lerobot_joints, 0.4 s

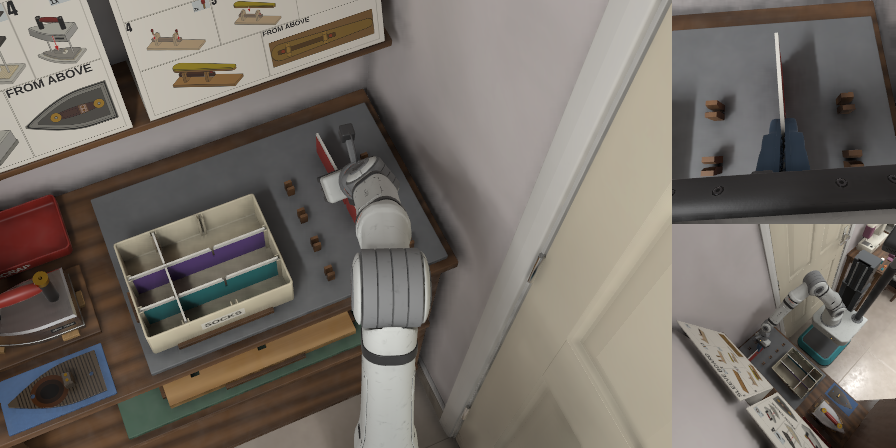R joints 23 25 110 -128 -17 -70, 646 -191 70, 59 0 -80, 1 -100 1, 2. Torso joints 348. Base. Camera -128 170 1505, 42 -19 -89, -41 -91 0
{"j1.pos": 22.9, "j2.pos": 25.1, "j3.pos": 109.9, "j4.pos": -128.1, "j5.pos": -17.3, "j6.pos": -70.2, "grip.pos": 2, "t1.pos": 348.3, "forward.pos": 0.0, "left.pos": 0.0, "turn_left.pos": 0.0}

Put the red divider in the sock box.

{"j1.pos": 20.7, "j2.pos": 17.8, "j3.pos": 113.0, "j4.pos": -125.5, "j5.pos": -15.7, "j6.pos": -69.9, "grip.pos": 0, "t1.pos": 348.4, "forward.pos": -0.1, "left.pos": 0.0, "turn_left.pos": 0.0}
